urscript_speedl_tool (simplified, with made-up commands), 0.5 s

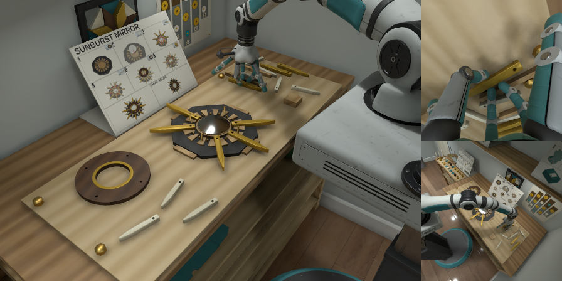R 129 707 1269, 0 100 0, 58 0 81, 27, tips 0 -22 147, 113 -36 129, 13 18 147, -13 17 146, -113 -37 129. Base. Camera 743, 0 62 78, 100 -1 0

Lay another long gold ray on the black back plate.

speedl(in_tool([0.002, -0.019, 0.001, 0.00, 0.00, 0.00]), a=5)
rq_move(210)
set_thumb([0.000, 0.000, 0.000])
set_index([0.000, 0.000, 0.000])
set_middle([0.000, 0.000, 0.000])
set_ring([0.000, 0.000, 0.000])
set_little([0.000, 0.000, 0.000])
set_base([0.000, 0.000, 0.000])
